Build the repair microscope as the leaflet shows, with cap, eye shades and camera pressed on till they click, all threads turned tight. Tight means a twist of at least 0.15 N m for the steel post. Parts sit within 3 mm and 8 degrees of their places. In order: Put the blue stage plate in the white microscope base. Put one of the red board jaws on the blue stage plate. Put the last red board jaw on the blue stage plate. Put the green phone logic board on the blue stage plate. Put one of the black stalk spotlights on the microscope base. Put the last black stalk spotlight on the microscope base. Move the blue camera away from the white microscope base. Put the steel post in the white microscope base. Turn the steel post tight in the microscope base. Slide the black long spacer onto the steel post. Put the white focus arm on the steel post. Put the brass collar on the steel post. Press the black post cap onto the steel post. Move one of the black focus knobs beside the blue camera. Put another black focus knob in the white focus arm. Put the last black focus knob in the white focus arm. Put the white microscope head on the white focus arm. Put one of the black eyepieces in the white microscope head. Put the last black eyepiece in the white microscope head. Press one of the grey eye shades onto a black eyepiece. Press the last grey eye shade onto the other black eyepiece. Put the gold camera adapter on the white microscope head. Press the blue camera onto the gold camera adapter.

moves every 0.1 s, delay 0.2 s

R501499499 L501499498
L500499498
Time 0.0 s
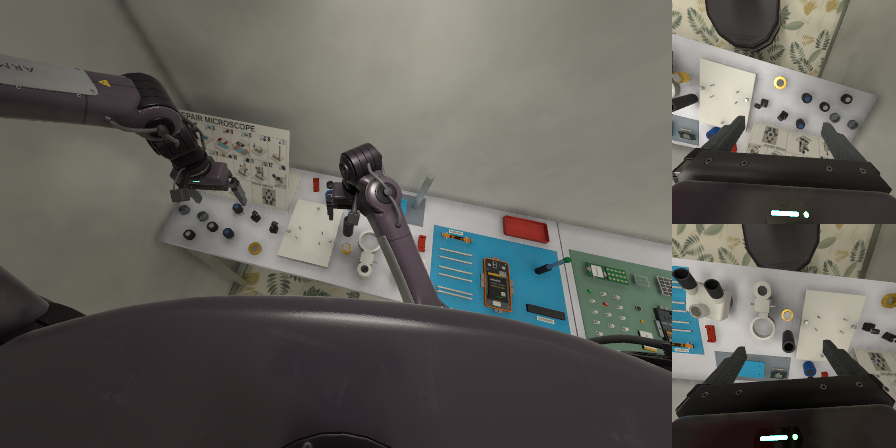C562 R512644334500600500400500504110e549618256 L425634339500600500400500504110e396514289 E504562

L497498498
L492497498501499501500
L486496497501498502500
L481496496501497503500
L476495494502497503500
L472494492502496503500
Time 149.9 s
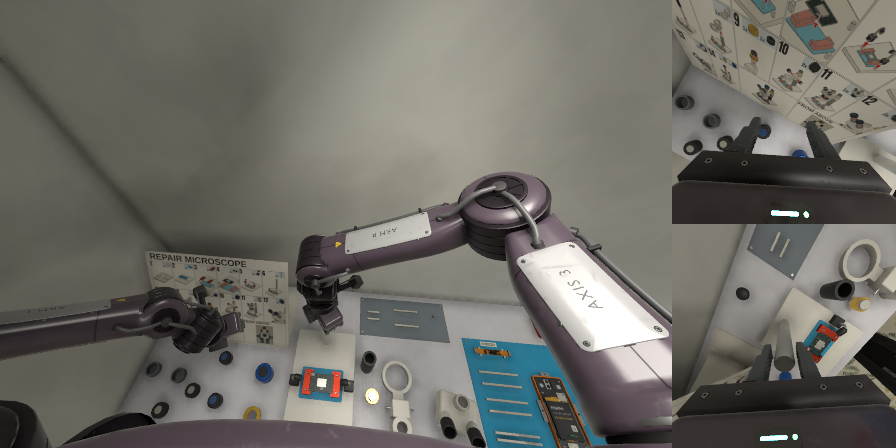C548 R494662313501600501569500427033e554551308 L427670310487594532593500536066e377561262 E505548

R501499499500446500500
R501499499500446500500e493489499
R501500499500446500500e497496500
R501500498500447500500e500499500
R501499499500447500500e501500501
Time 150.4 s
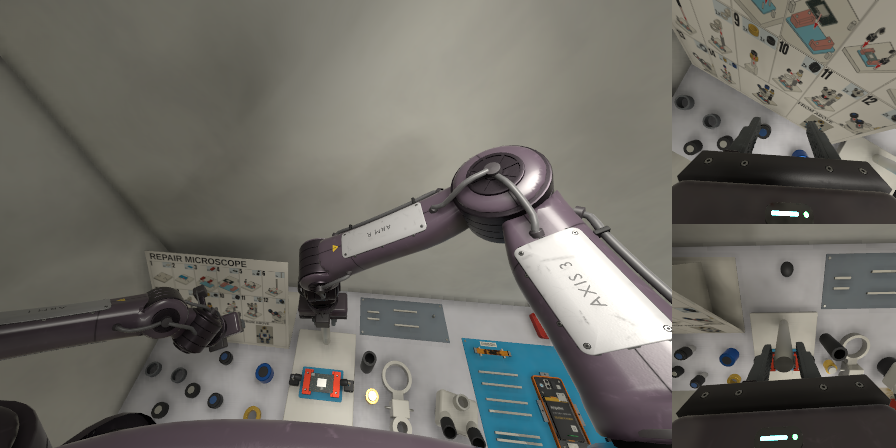C548 R494662314500600502598500521033e551544307 L427670310487594532593500536066e377561262 E505548

R501499499500450500500e502503500
R501499499500469500500 Le500500501
R501499499500489500500e501502501
hold
hold
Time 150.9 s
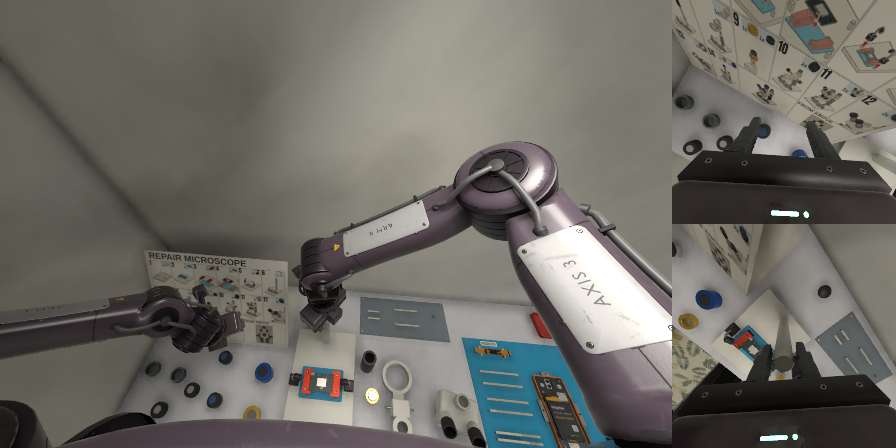C548 R494662314499600501562500578033e551544307 L427670310487594532593500537066e377560262 E505548

R501499498500501501466
hold
R501499499500500500500
hold
hold
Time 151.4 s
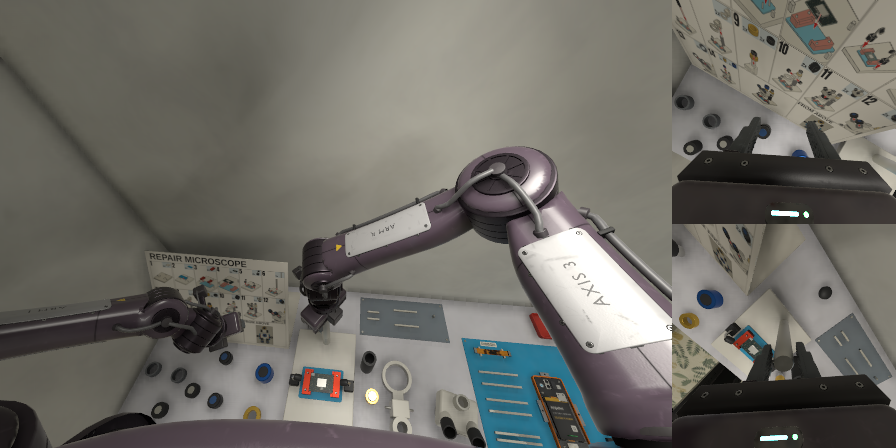C548 R494662313499600501562500578024e552545308 L427670310487594532593500536066e377561262 E505548

hold
R501500499501504500500
R501500499501524500500
R501500500500545500500
R501500500500555500500
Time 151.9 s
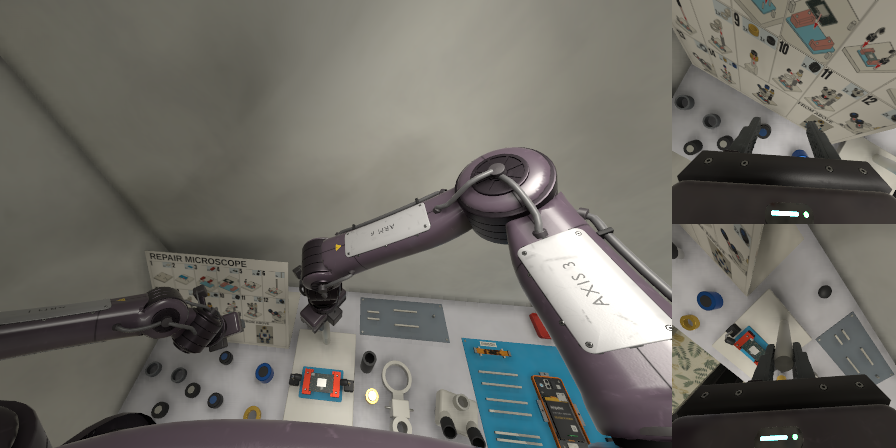C548 R494662313499600501580500560024e553546308 L427670310487594532593500536066e377561262 E505548

R501500499501557500500
R501500499501556500500e506518499
R501500500500556500500
R501500499500556500500
R501500499500557500500
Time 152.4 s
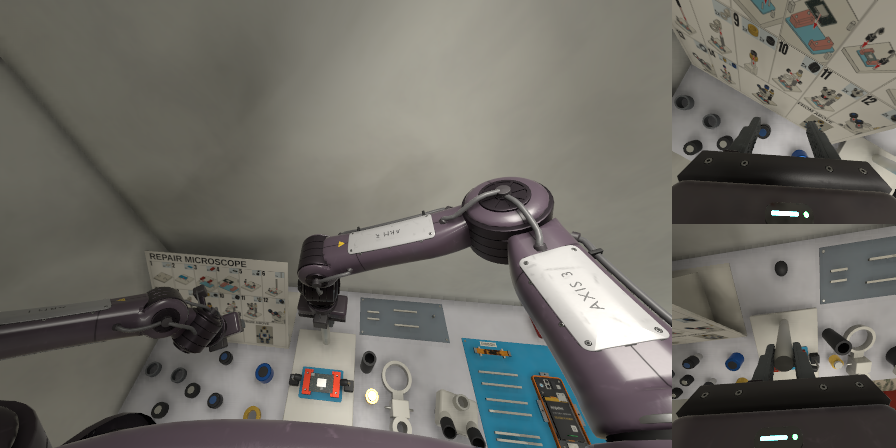C548 R494662314501600501591500459024e558557308 L427670310487594532593500536066e377560262 E505548

R501500499500557500500e503516497
R501500499500556500500
R501500499500556500500e500508498
R501500499500556500500e500504499
R501500499500556500500e498500500
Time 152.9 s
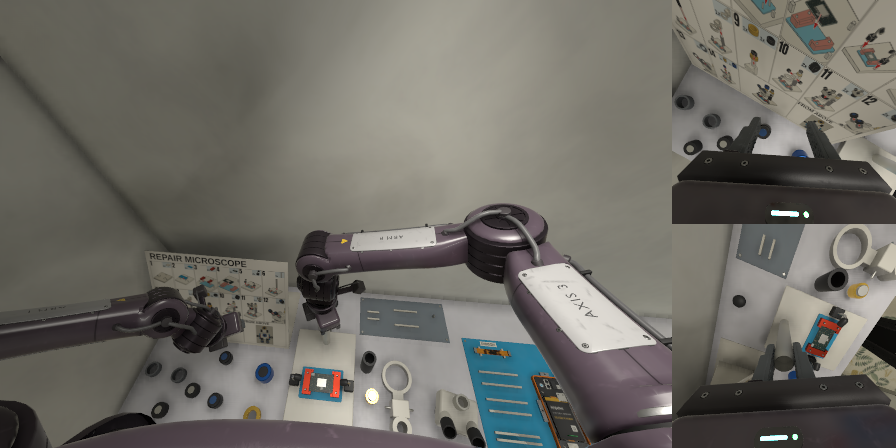C548 R494662313502600500517500402024e560565306 L427670310487594532593500536066e377561262 E505548

R501500499500557500500e500503499
R501500499501557500500e499501500
R501500499501555500500
R501500499500543500500
R501499499500530500500e501506498
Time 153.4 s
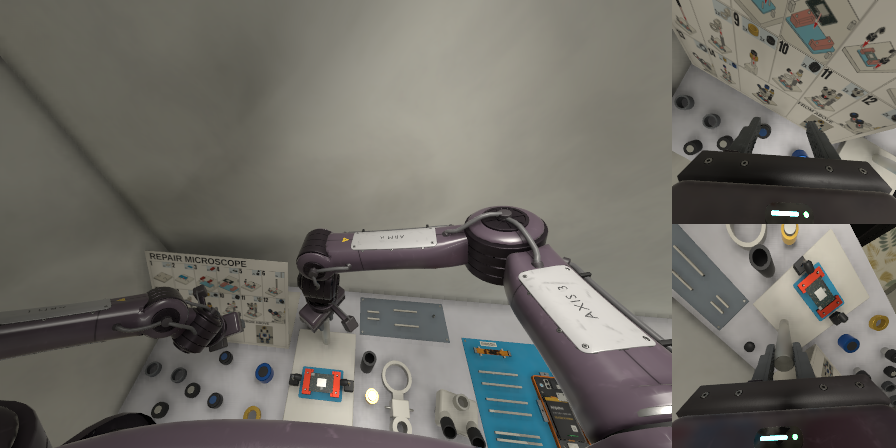C548 R494662313501600499422500437024e561567306 L427670310487594532593500536066e377560262 E505548

R501499499501520500500
R501499499501514500500
R501499499500509500500
R501499499500505500500
R501499499501503500500
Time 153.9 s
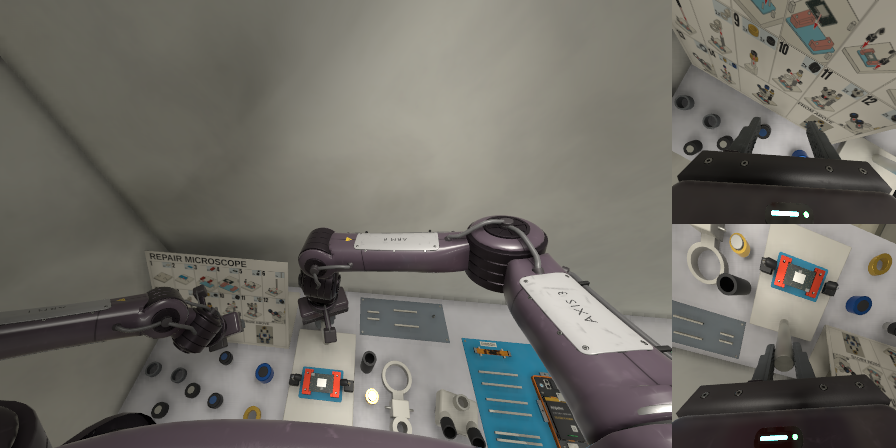C548 R494662313501600498405500470024e562570305 L427670310487594532593500536066e377561262 E505548

hold
hold
R501499499500500500510
hold
hold
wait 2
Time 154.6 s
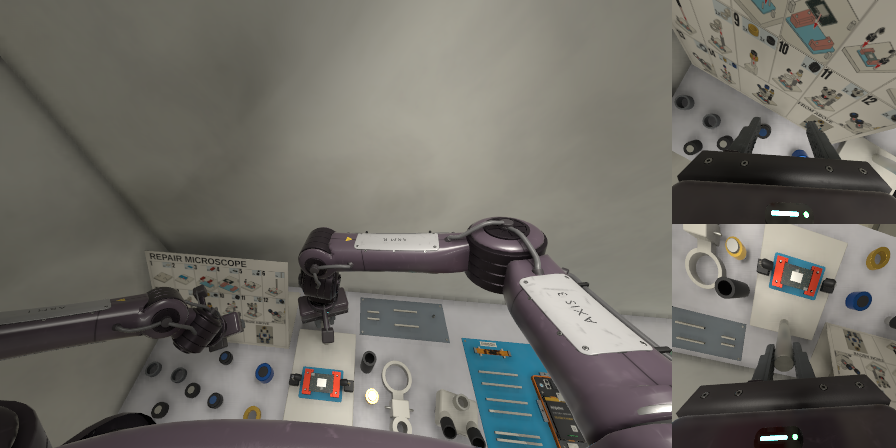C548 R494662313500600498404500473028e562570305 L427670310487594532593500536066e377560262 E505548

hold
R501500498501497500500
R501500498501482500500e493483505
R501499499500467500500
R501498500500461500500
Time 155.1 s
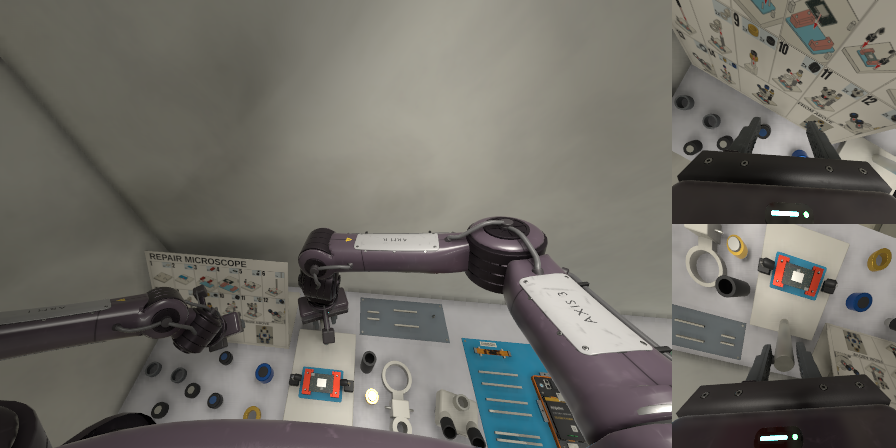C548 R494662313501600499408500462034e561567306 L427670310487594532593500536066e376560262 E505548

R501499499500460500500e493487502
R501500498500460500500
R501500499500463500500
R502499499500476500500
hold
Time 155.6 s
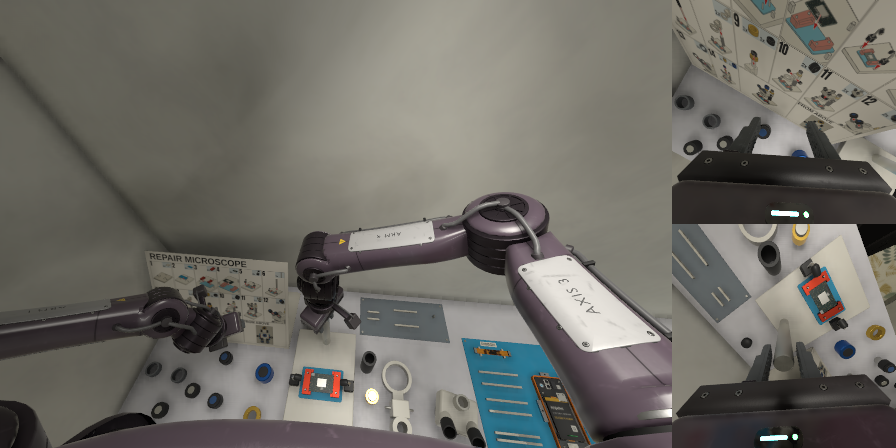C548 R494662313501600500458500409034e558560307 L427670310487594532593500536066e377561262 E505548

hold
hold
R501500499500500500466
hold
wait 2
R501499499
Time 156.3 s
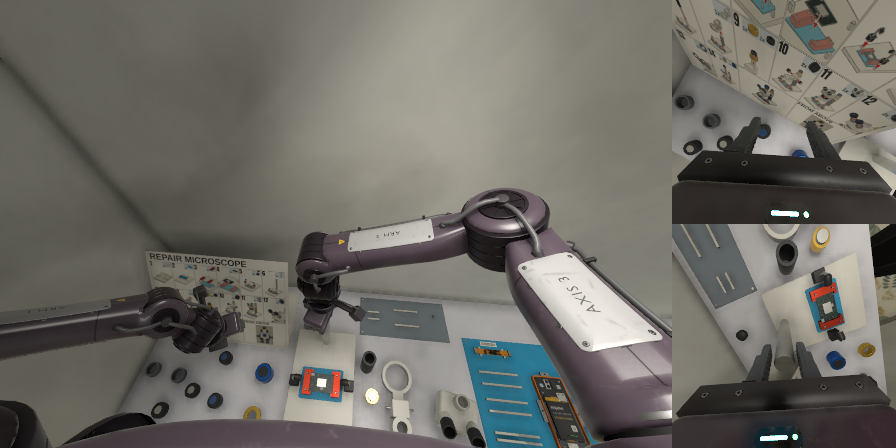C548 R494662313502600500465500406026e558559307 L427670310487594532593500536066e377561262 E505548

hold
R501499499500511500500
R501499499500531500500e502507499
R501499499500544500500
R501499499500548500500
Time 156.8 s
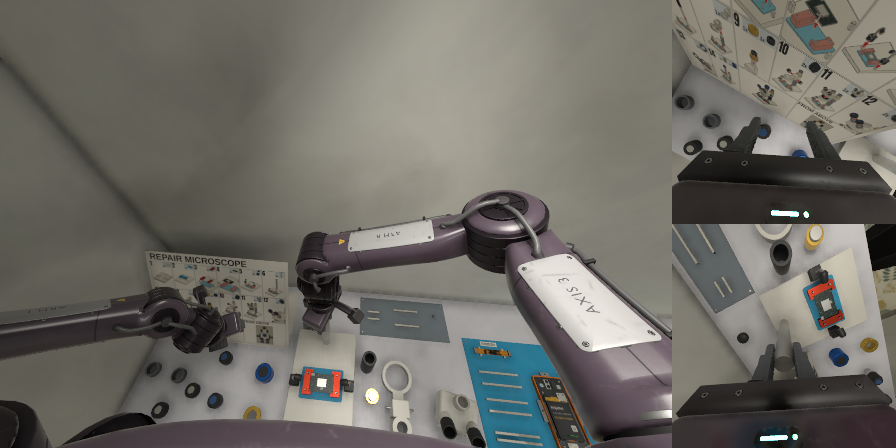C548 R494662313501600499445500416024e559561307 L427670310487594532593500536066e377560262 E505548

R501499499500543500500
R501499499500533500500
R501499499500524500500e501504498
R501499499500517500500
R501499499500511500500
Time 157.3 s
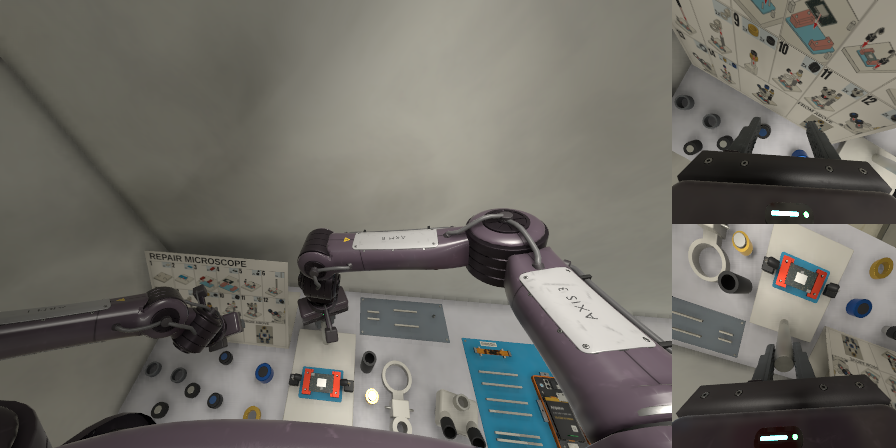C548 R494662313501600498404500472024e562567306 L427670310487594532593500536066e377560262 E505548

R501499499500507500500
R501499499500504500500
hold
hold
R501499499500500500510
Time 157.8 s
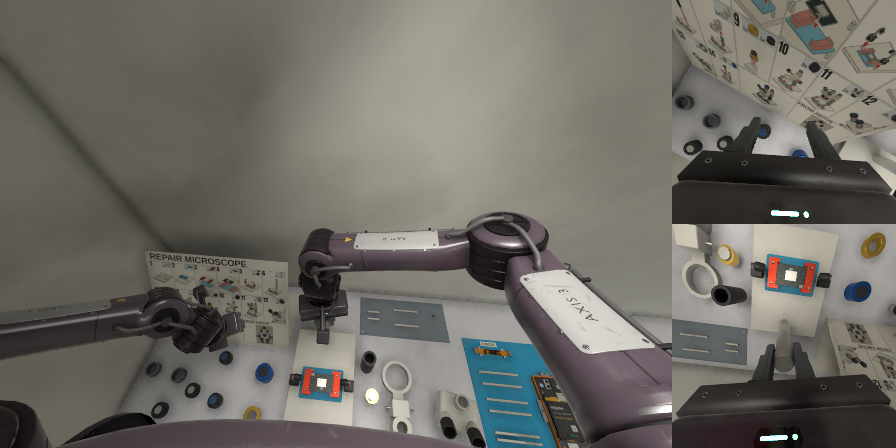C548 R494662313500600498401500485024e562568306 L427670310487594532593500536066e377561262 E505548

hold
hold
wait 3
R501499499500496500500
R501499499501480500500
R501499498501463500500
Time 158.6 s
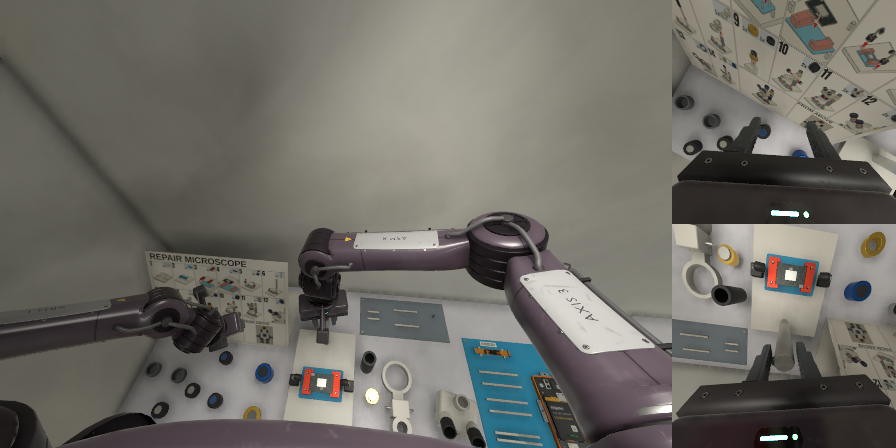C548 R494662313500600498401500484034e562568306 L427670310487594532593500536066e377561262 E505548

R501499498500455500500e492484504
R501499498499454500500
R501499499500454500500
R501500499500457500500
R502499499500473500500
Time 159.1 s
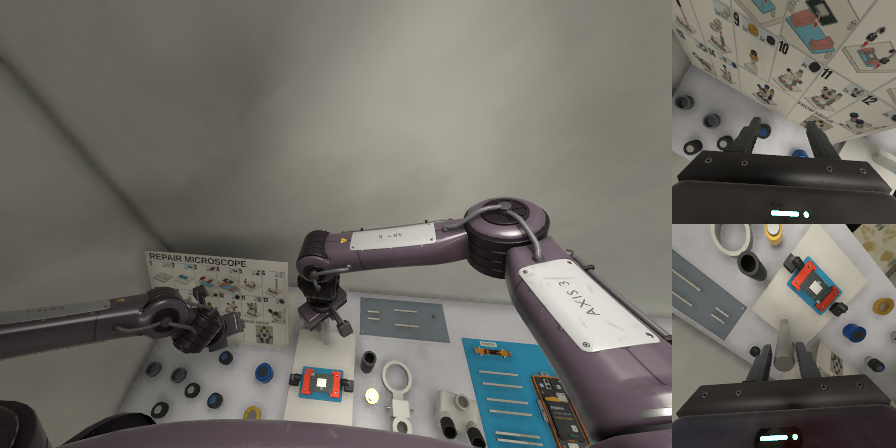C548 R494662313501600499437500422034e559561307 L427670310487594532593500536066e377560262 E505548

R502499499
hold
hold
R501499499500500500466
hold
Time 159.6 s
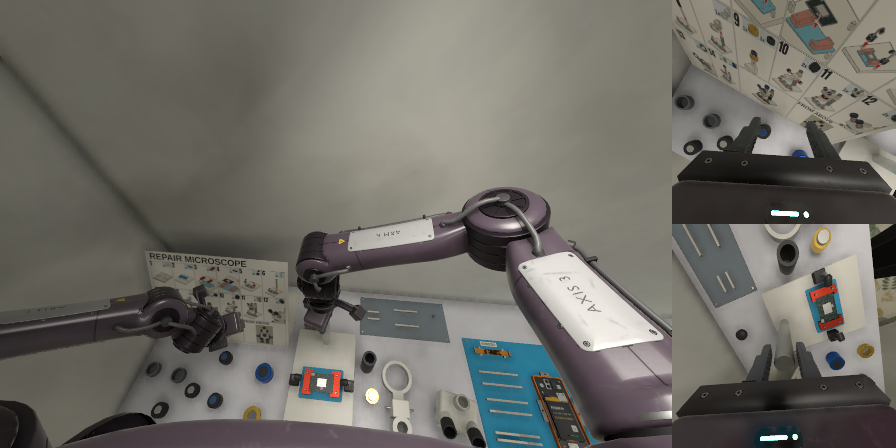C548 R494662313502600499466500406034e558559307 L427670310487594532593500536066e377560262 E505548

hold
hold
hold
hold
R501500499501504500500
R501500499501521500500e500505499
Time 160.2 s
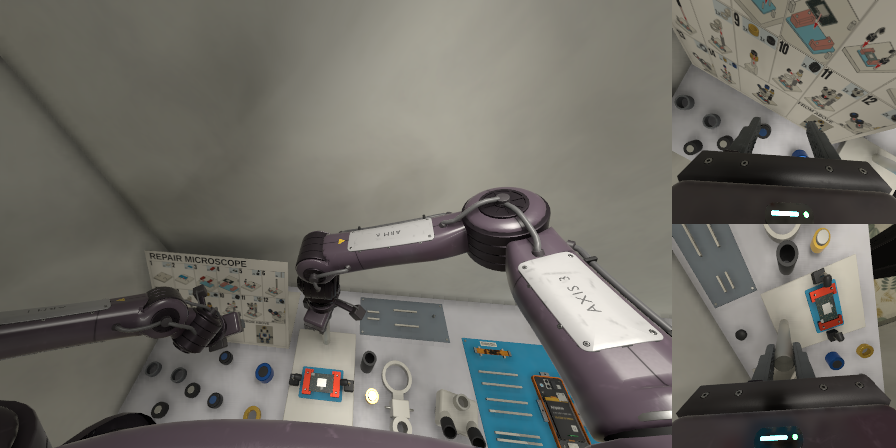C548 R494662313502600499466500406024e558559308 L427670310487594532593500536066e377560262 E505548

R501500499500538500500
R501499499501546500500
R501499499501547500500
R501499499500539500500e503509498
R501499499501529500500
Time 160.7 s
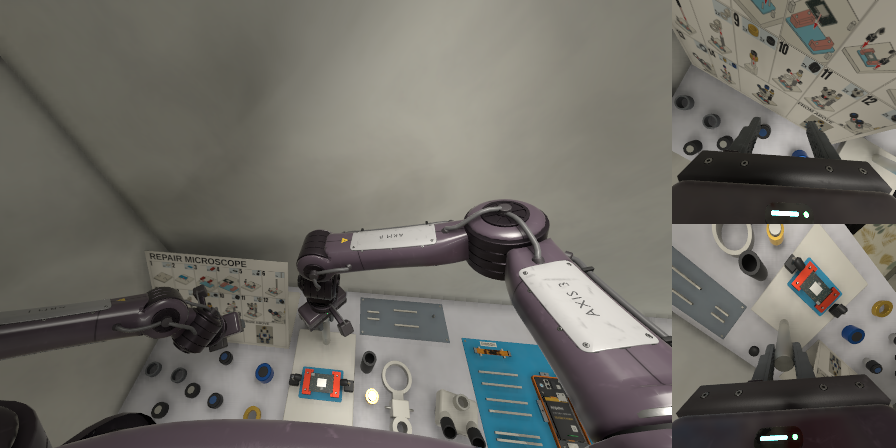C548 R494662313501600499415500447024e561565306 L427670310487594532593500536066e377561262 E505548

R501499499501520500500
R501499499500513500500
R501499499501508500500
R501499499501505500500
R501499499500503500500
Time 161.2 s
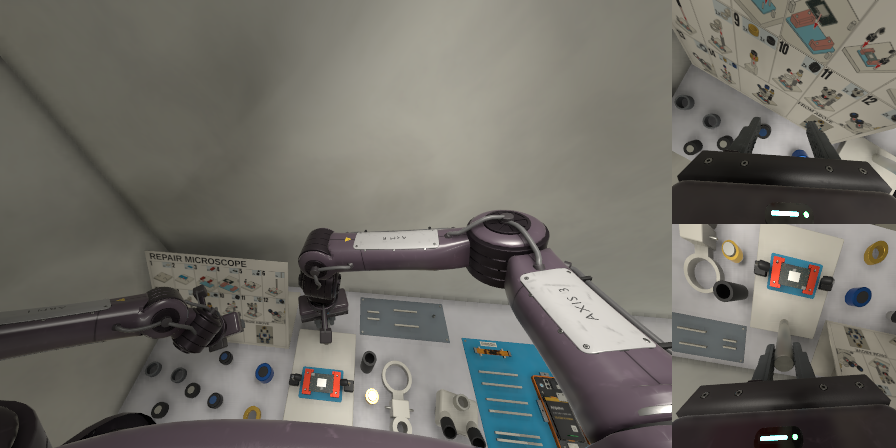C548 R494662313500600498402500480024e562568306 L427670310487594532593500536066e377560262 E505548

hold
hold
R501499499501500500510
hold
hold
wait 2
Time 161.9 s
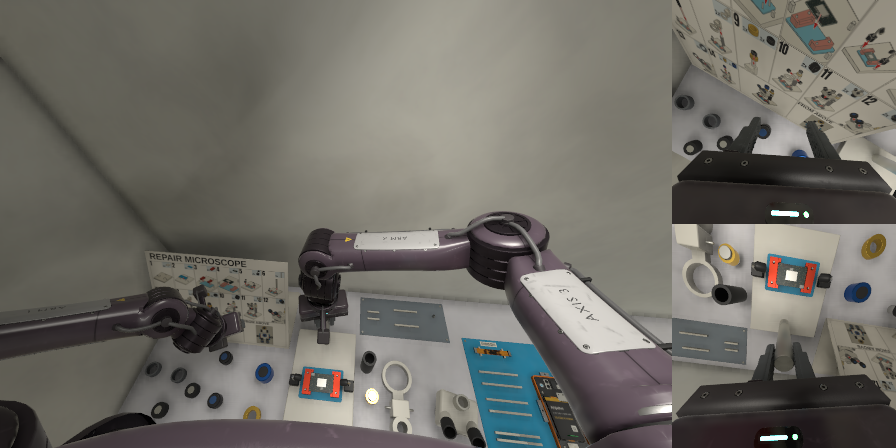C548 R494662313500600498401500483024e562568306 L427670310487594532593500536066e377560262 E505548

hold
R501500499500489500500
R501500499500471500500
R501499499500458500500e493486503
R501499498500455500500
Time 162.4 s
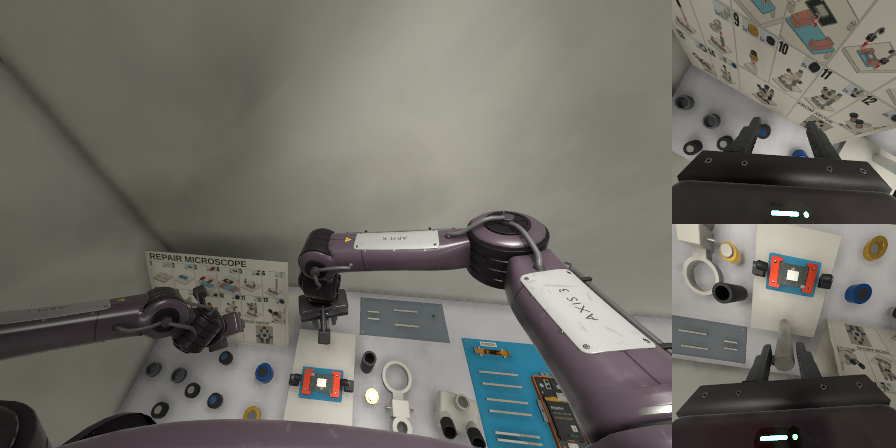C548 R494662313501600499407500463034e561567306 L427670310487594532593500536066e376560262 E505548

R501499499500455500500
R501499499500454500500
R501499499500465500500e492487502
R501499499500483500500
hold
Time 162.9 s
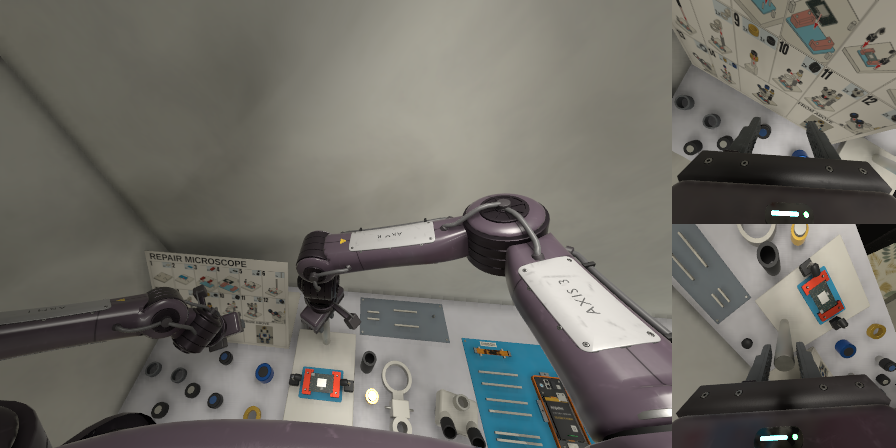C548 R494662313501600500458500409034e558559307 L427670310487594532593500536066e377561262 E505548

hold
R501500499500501500465
hold
hold
hold
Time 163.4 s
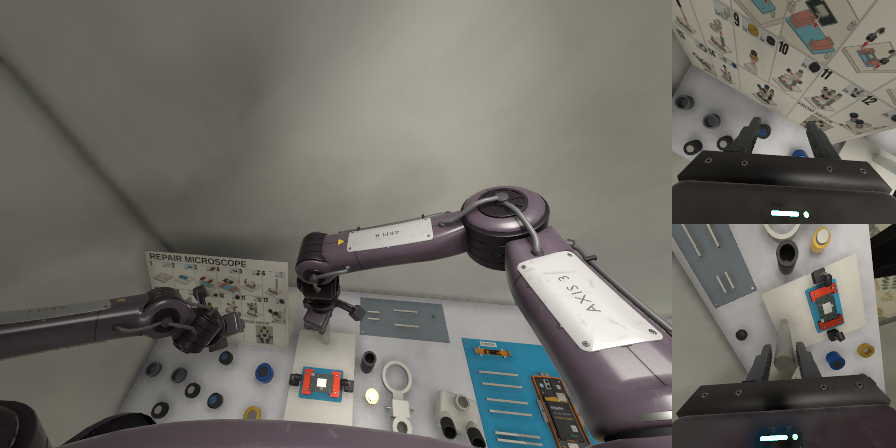C548 R494662313502600499465500406032e558558307 L427670310487594532593500536066e377561262 E505548

hold
hold
R501499499501503500500
R501499499501520500500
R501499499501538500500
R501499499501546500500
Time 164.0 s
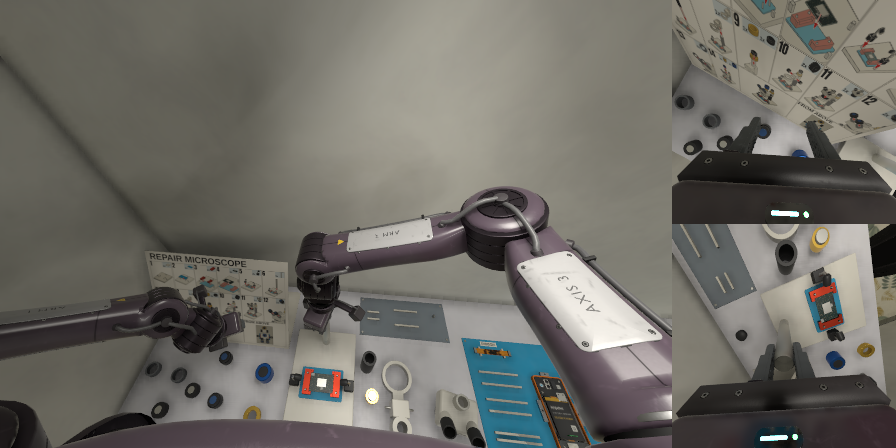C548 R494662313502600499460500408024e558560307 L427670310487594532593500536066e377561262 E505548

R501499499501546500500e505513497
R501499499501539500500
R501499499501529500500
R501499499501520500500
R501499499501513500500
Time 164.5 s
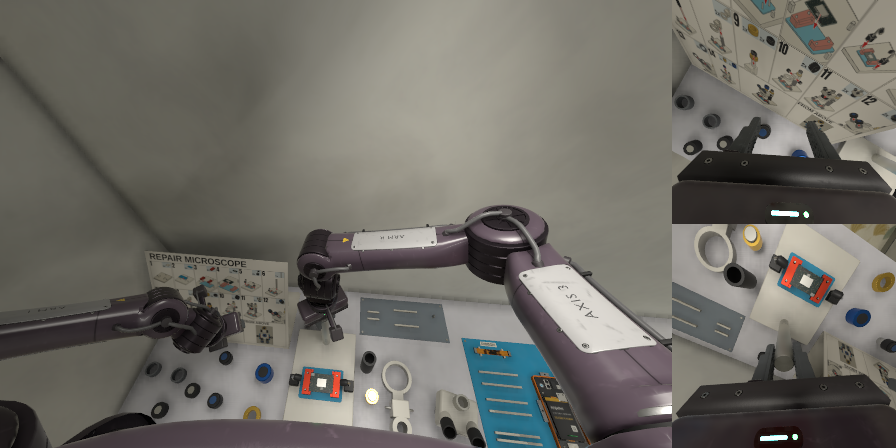C548 R494662313501600498405500468024e561567306 L427670310487594532593500536066e377560262 E505548

R501499499501508500500
R501499499501506500500
hold
hold
R501499499501500500510
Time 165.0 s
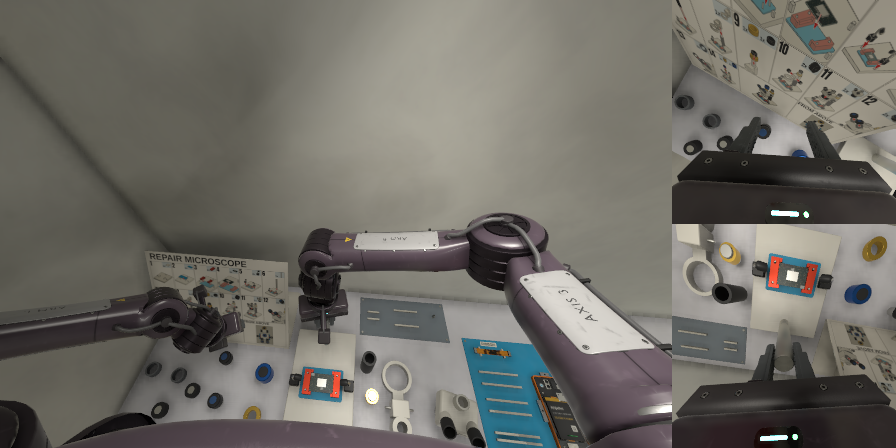C548 R494662313500600498401500483024e562569305 L427670310487594532593500536066e377560262 E505548

hold
hold
hold
hold
hold
R501499499500497500500
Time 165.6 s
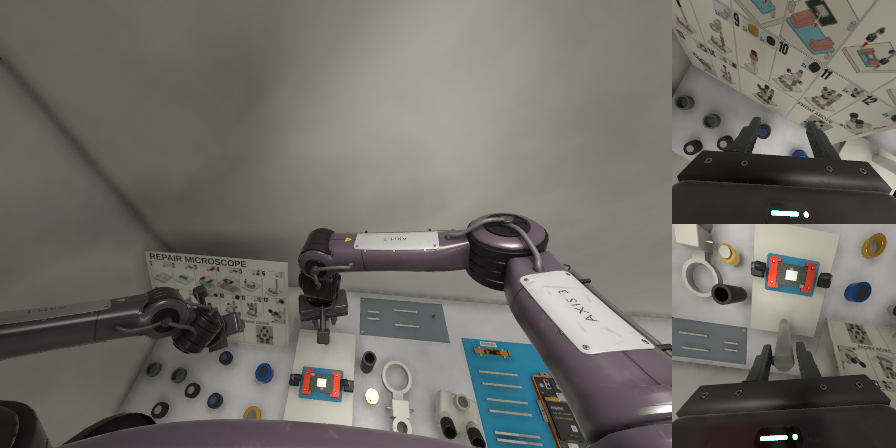C548 R494662313500600499401500483034e562569305 L427670310487594532593500536066e377560262 E505548

R501499499500480500500e495491502
R501499499500463500500
R501499499500456500500
R501499498500455500500
R501499498500455500500e492485503
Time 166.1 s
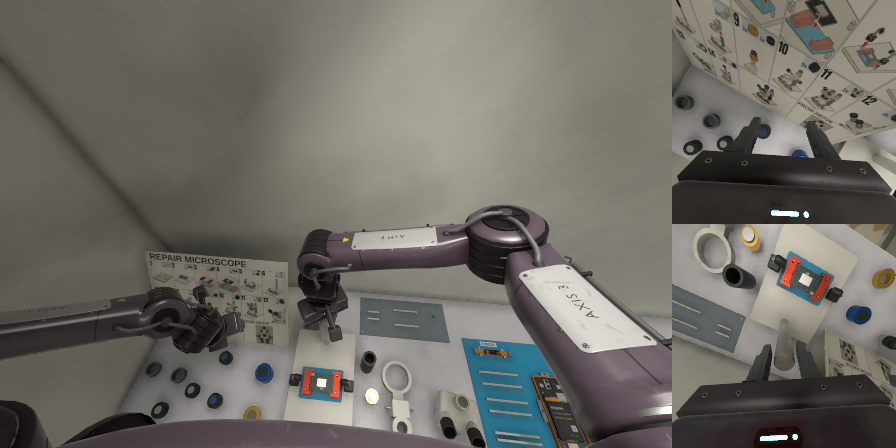C548 R494662313501600499419500441034e560564307 L427670310487594532593500536066e377561262 E505548

R501499499500458500500
R501499499500474500500
R501499499500491500500
hold
hold
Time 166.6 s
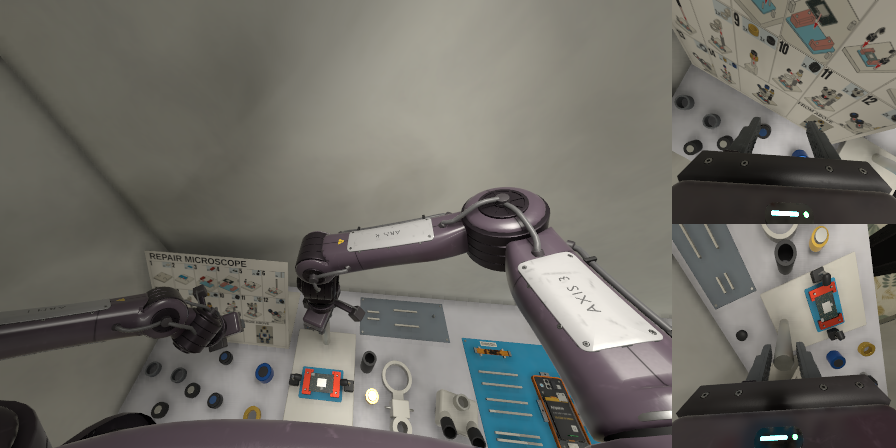C548 R494662313502600500465500406034e558559307 L427670310487594532593500536066e377560262 E505548

R501500499500500500466
hold
hold
hold
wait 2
R501499499501511500500
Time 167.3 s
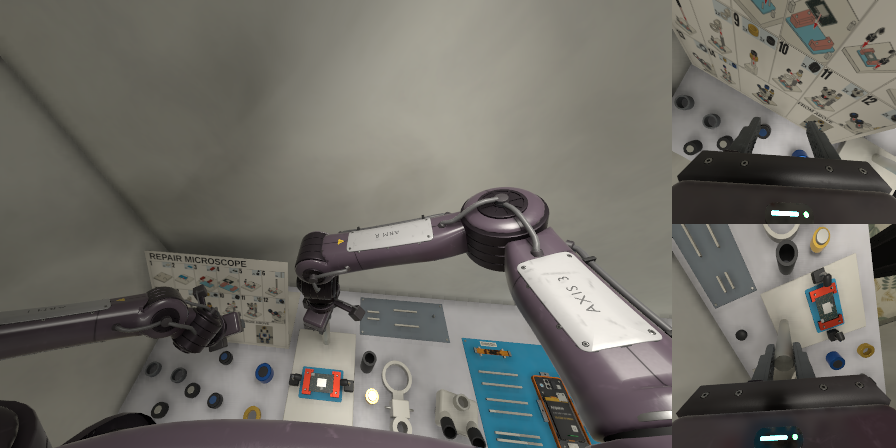C548 R494662313502600499465500406024e558559307 L427670310487594532593500536066e377560262 E505548

R501499499501531500500
R501499499501544500500e505512497
R501499499501548500500
R501499499501543500500
R501499499501533500500
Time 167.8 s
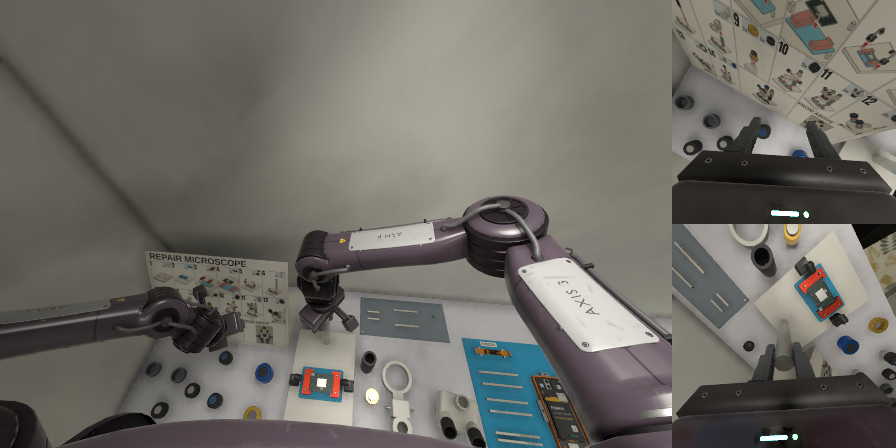C548 R494662313501600499425500434024e560564306 L427670310487594532593500536066e377560261 E505548

R501499499501524500500
R501499499501517500500e500501500
R501499499501511500500
R501499499501506500500
R501499499501504500500
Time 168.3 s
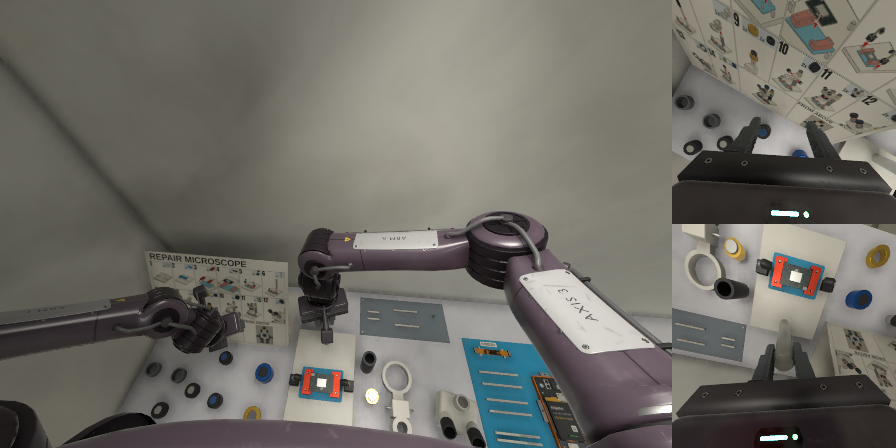C548 R494662313501600498402500479024e562567306 L427670310487594532593500536066e376560261 E505548

hold
hold
R501499499501500500510
hold
hold
hold
